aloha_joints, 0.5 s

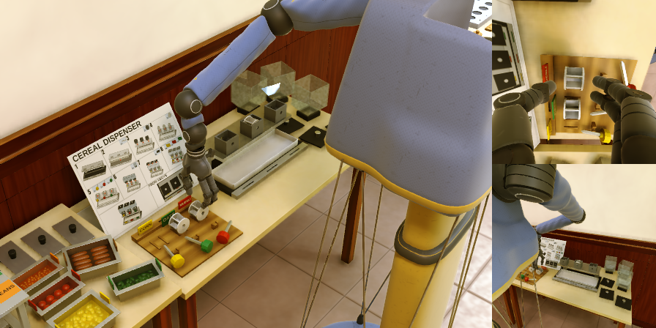R joints 71 1 -111 82 -67 -16 -5, 629 175 103, 0 0 -100, -100 8 0, 64, tips 0 -44 177, 15 43 179, -15 42 178. Torso joints 944. Base. Camera -559 1402 1522, 50 -62 -60, -78 -63 1
[1.239, 0.025, -1.932, 1.430, -1.165, -0.281, -0.086, 0.42, 0.000, -0.044, 0.177, 0.015, 0.043, 0.179, -0.015, 0.042, 0.178, 0.944, 0.000, 0.000, 0.000]

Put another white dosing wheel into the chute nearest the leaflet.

[1.201, 0.012, -1.952, 1.373, -1.126, -0.293, -0.128, 0.29, 0.000, -0.033, 0.177, 0.015, 0.031, 0.179, -0.015, 0.033, 0.178, 0.944, 0.000, 0.000, 0.000]
